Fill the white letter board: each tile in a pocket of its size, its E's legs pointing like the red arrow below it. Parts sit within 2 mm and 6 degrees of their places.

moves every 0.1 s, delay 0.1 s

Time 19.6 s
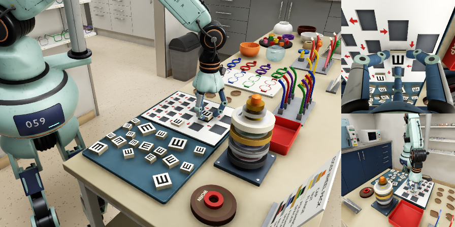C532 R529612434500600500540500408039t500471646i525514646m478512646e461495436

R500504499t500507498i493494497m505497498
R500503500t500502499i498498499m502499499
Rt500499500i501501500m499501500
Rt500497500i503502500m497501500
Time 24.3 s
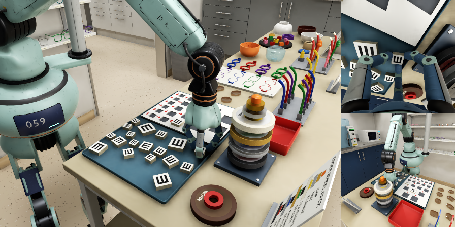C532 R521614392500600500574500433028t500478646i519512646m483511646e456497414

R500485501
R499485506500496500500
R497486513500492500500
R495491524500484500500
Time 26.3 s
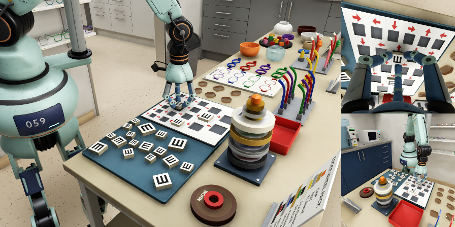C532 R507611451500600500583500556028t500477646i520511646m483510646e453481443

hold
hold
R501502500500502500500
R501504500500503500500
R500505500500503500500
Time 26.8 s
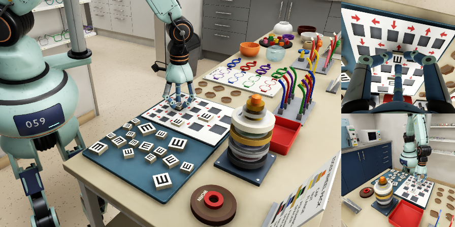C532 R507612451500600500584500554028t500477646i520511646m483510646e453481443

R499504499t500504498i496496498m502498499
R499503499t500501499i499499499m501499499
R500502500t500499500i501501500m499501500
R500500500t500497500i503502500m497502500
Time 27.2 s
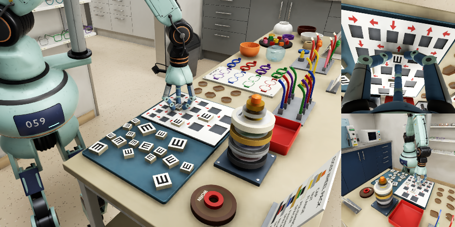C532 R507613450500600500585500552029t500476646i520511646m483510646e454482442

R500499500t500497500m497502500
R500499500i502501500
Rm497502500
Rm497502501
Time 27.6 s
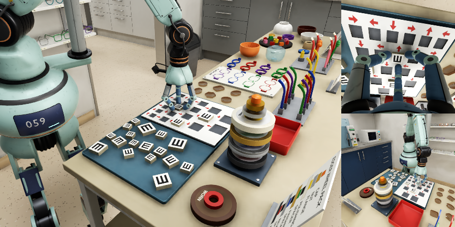C532 R507613450500600500585500552035t500473646i523513646m479512646e454482443

Rm497501501
R500499500t500499500
R500497500
R500494500
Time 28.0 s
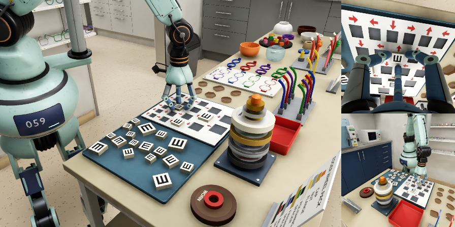C532 R507612450500600500585500552038t500473646i523513646m477513646e453481443

R500490500
R499487500t500498500i503502500m497502500
R497486497500504500500
R493488493500510500500i502501500
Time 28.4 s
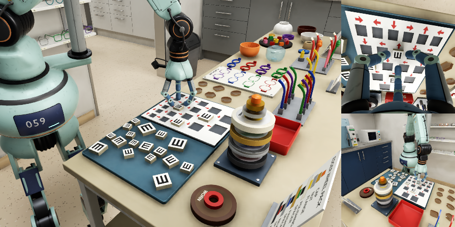C532 R506607450500600500586500550042t500471646i525514646m475514647e450478442

R488492487500519500500
R482496482500527500500
R477498477500535500500
R472500473500542500500
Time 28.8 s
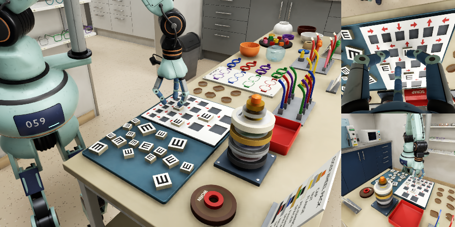C532 R501605444501600500598499521043t500471646i526515646m474515647e447475440

R470500470500545500500
R470500469500546501500
R470500470500546501500
R470500470499546500500
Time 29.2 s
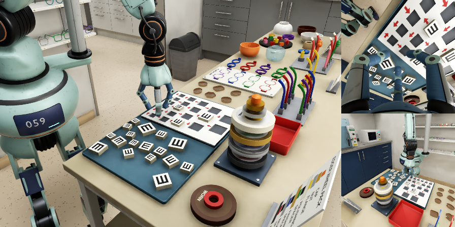C532 R488605431500600500589500455043t500471646i526515646m474515647e440470433

R469499470499546500500
R470500470500546501500
R471501470500546501500
R471502471500545500500
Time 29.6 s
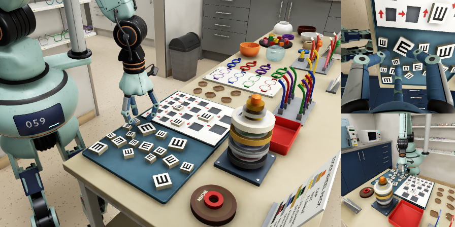C532 R473605415500600500530500405043t500471646i526515646m474515647e432466424

R474505475499539500500
R478508479499533501500
R484511484500525501500
R489512489500517500500
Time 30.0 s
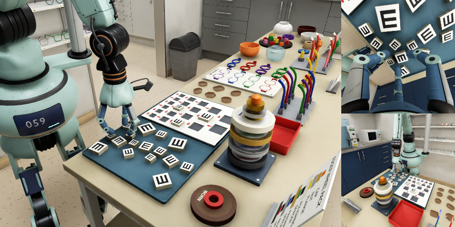C532 R463608406500600500480500402043t500471646i526515646m474515647e429466418

R495510495499508500500
R498506499
R500503500500500500500
hold
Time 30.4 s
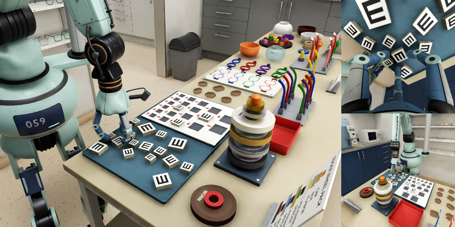C532 R462611405500600500472500404043t500471646i526515646m474515647e431468416

hold
hold
hold
R500503499
R499507498
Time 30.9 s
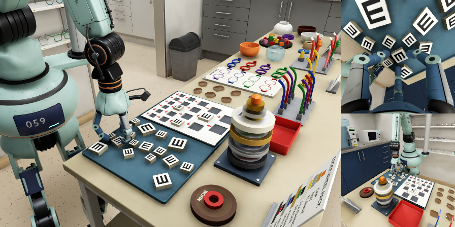C532 R462612404500600500472500404043t500471646i526515646m474515647e431468416

R499508499
R500506500t500504500i496498500m504498500
R501504500
R500502500i496498500m504498500
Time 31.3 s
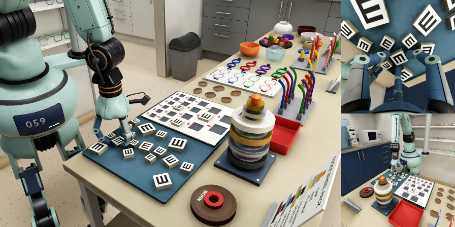C532 R462615404500600500472500404038t500473646i523513646m476514647e433471415

R500501500t500500501i499499500m501499500
Rt500503499i495497498m505497498
Rt500507497i491495496m509494496
hold
Rt500508498i491495497m509494497
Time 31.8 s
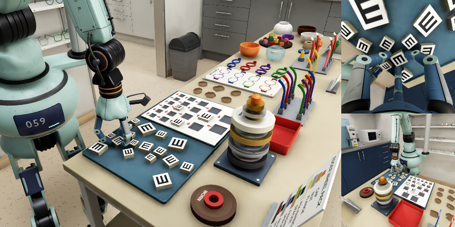C532 R462615404500600500472500404034t500475646i521512646m478513646e433471415

Rt500507498
hold
R500496500t500508497m510494496
R500493500i491495496
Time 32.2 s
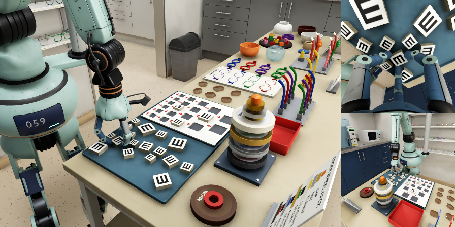C532 R462614404500600500472500404033t500475646i521512646m478513646e432470415

R500488500
R500485500
R503485503500497500500
R509487506500492500500
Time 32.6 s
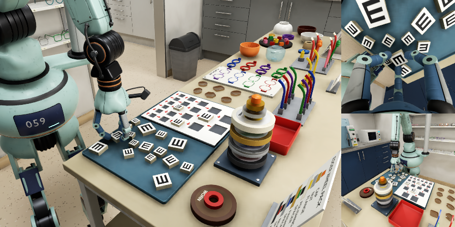C532 R462608405500600500474500403033t500475646i520512646m478513646e429466417

R518491510500483500500
R526496516500475500500
R535499522500466500500
R542500526500460500500
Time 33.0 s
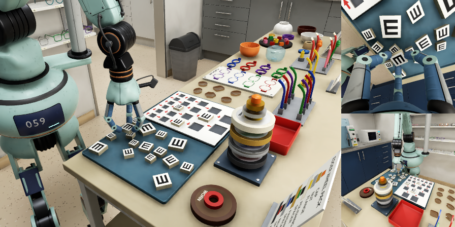C532 R473606411500600500510500401033t500475646i520512646m478513646e432467422

R546500528500456500500
R546500529501456500500m510493496
R547500530501454500500
R546500529500455500500
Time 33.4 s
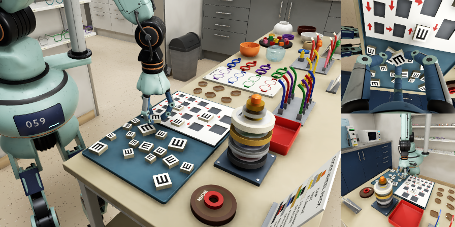C532 R493606424499600500570500429033t500475646i520512646m478513646e442473429

R544501527500458500500
R538502523501463500500
R529504518501471499500
R521507513501480499500
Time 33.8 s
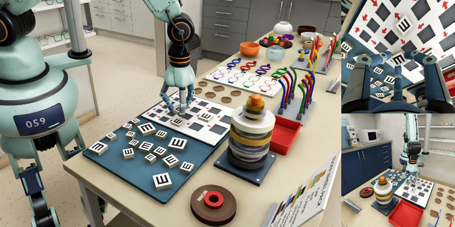C532 R509607435499600500597500476033t500475646i520512646m478513646e451480435

R512509508500488499500i492494497
R505509503500495500500
R501507500
R500505499500500499500
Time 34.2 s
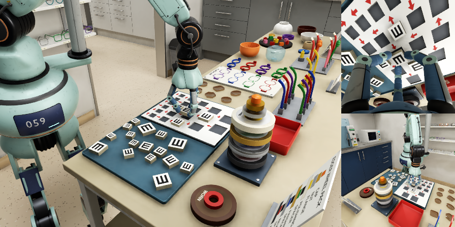C532 R513610437499600500599501487033t500475646i521511646m478513646e454484436

hold
hold
hold
Rm509492496
hold
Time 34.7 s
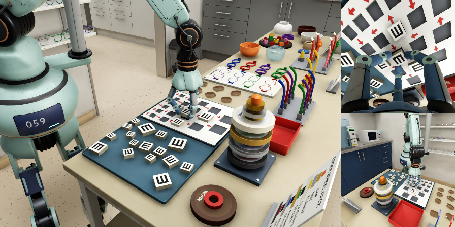C532 R513611437500600500599500488033t500475646i521511646m478512646e454484436

hold
R500502501
R500504501
R500505500
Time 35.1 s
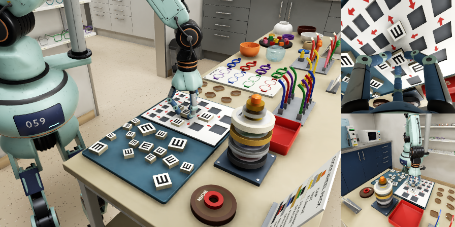C532 R513612437500600500599500488033t500475646i521511646m478512646e454484436

R500504500t500507498i494496498m507494497
R500503500t500502499i498499499m502498499
Rt500499500i501501500m499501500
Rt500497500i503502500m497502500
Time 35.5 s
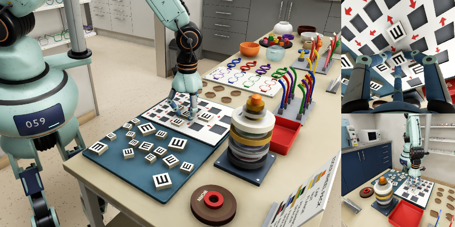C532 R513613437500600500599500488035t500474646i521512646m477513647e455485436

R500499500t500496500i503502500m497502500
hold
Rt500499500i503501500
Ri502501500
Rt500499500i502501500
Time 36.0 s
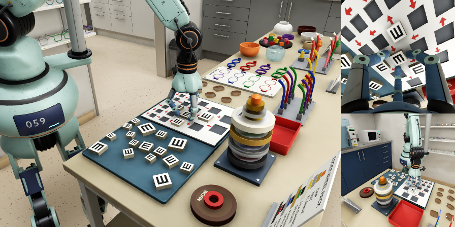C532 R513613437500600500599500488043t500470646i525514646m474515647e455485436

R500499500t500499500
R500497500
R500494500
R500490500
R499487499500501500500t500504500i497499500m502499500
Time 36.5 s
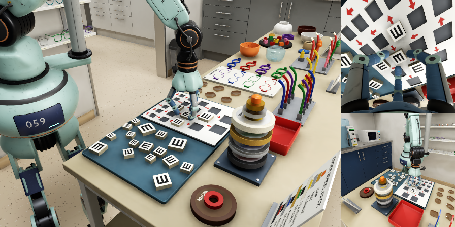C532 R513611437500600500599499488044t500469646i526515646m474515647e454483436

R496486495500503500500t500503499i496498499m504498499
R491487490500506500500t500503500i497499500m502499500
R484492483500511500500t500502499i497498499m504498499
R476496475500515500500t500499500i501501500m499500500
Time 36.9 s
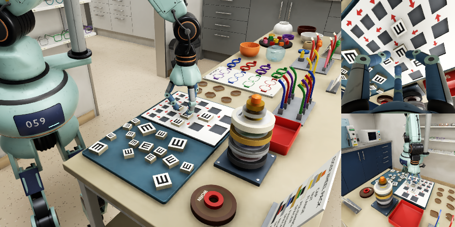C532 R510605434501600500598499481038t500473646i523513646m477513646e449479434

R469498466500520500500t500502500i496498499m504498499
R463499461500524501500t500498501i501501501m499501501
R461500458500526501500t500502500i497498499m504498499
R461500457500526500500t500500501i502501501m498501501
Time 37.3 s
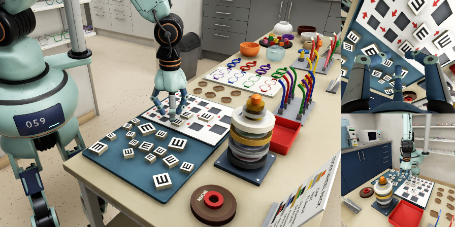C532 R498605421500600500589500455035t500473646i522513646m479512646e444474428

R460501458500525500500
R460502458500525501500
R465505463499523501500
R471509469499519501500
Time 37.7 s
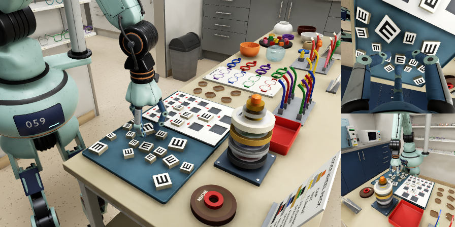C532 R481605402500600500566500425037t500473647i523513646m477513647e435470418

R479511477500514501500
R487511485500509500500
R493510492499505500500
R497507497
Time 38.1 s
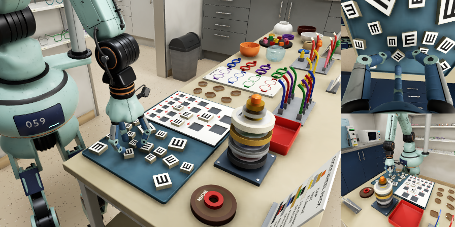C532 R471610391500600500546500411037t500473647i523513647m477513647e432472411

hold
R500501501
hold
R500500500
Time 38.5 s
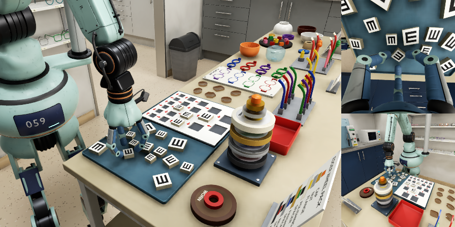C532 R470611391500600500546500411037t500473647i523513647m477513647e433473411

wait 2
R500503500
R500506500
R500508500
R500507500t500506500i496498500m505497500
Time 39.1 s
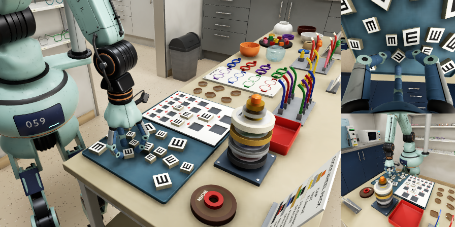C532 R470613391500600500546500411037t500473647i523513647m477513647e434474410

R500504500
Ri496497500m505497500
R500501500t500502499i498499499m502499499
Rt500505498i494497498m506497497
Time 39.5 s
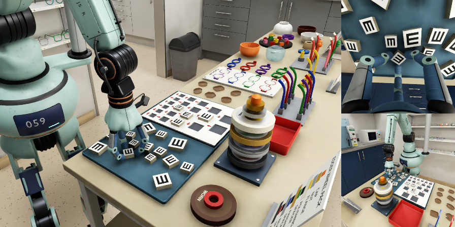C532 R470615390500600499546500411029t500479647i521512647m480511647e435475409

Rt500508496i490495495m510494495
Rt500509496i489494495m511494495
Rt500506497i491495496m509495496
Rt500503499i492496497m507499498
R500499500
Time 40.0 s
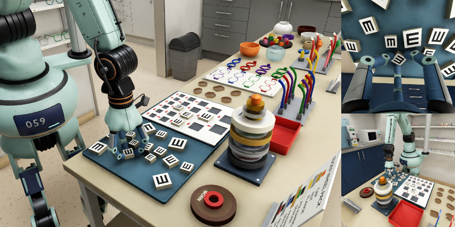C532 R470615390500600500546500411026t500481646i520511646m481509646e435475409

R500496500
R500493500
R500488500
R501485501
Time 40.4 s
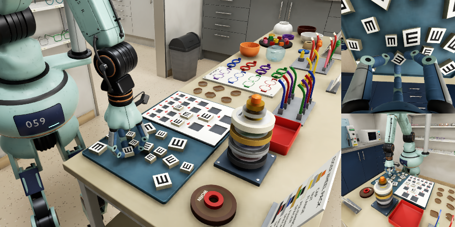C532 R470612390500600499546500411026t500481646i520511646m481509646e433473411

R502484503501496500500
R504486507501491500500m508500497
R509491514500483500500
R513496521500474500500t500503499
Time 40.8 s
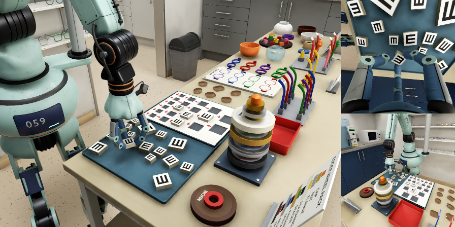C532 R473606394500600500558500418026t500481646i520511646m482510646e431469414

R518499529500464500500
R521500534500457500500i490496496m508499497
R523500537501454500500t500504498i489496495m509498496
R523500538501453500500t500505498i488495495m510498496
